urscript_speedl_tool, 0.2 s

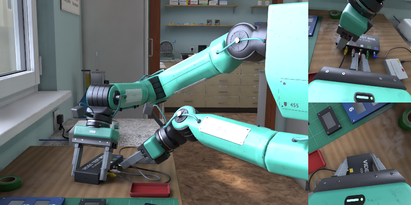R -165 341 881, -13 90 -41, -95 0 31, 70. L -70 326 926, -78 58 24, 29 0 96, 9. Camera 361, 0 17 99, 100 -1 0

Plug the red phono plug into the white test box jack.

speedl(in_tool([0.000, 0.000, 0.000, 0.00, 0.00, 0.00]), a=5) # right
rq_move(116) # right
speedl(in_tool([-0.025, 0.011, 0.032, -0.04, 0.00, 0.04]), a=5) # left
rq_move(254) # left
